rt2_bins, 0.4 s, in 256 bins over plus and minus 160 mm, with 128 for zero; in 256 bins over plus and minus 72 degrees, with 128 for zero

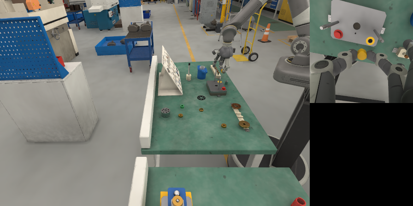R 484 84 1014, -1 0 -100, 68 -73 -1, 16, tips 0 -19 175, 30 94 176, 0 20 178, -30 94 176. Base. Camera 152 1352 1587, 51 -64 -57, -81 -59 -6

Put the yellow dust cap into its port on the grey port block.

0 140 108 72 128 128 128 254 128 128 128 128 128 128 128 128 128 128 128 128 128 128 128
